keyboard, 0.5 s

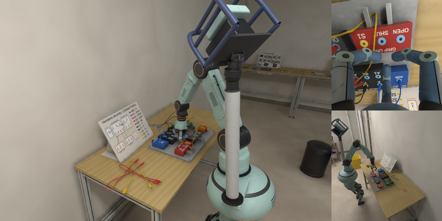R 104 740 1239, 1 100 0, -93 1 -36, 22, tips 0 -19 133, 17 9 133, -17 10 132. Base. Camera 1661, 0 39 92, 100 0 0

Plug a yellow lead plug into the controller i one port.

> a19 f26 w49 x1
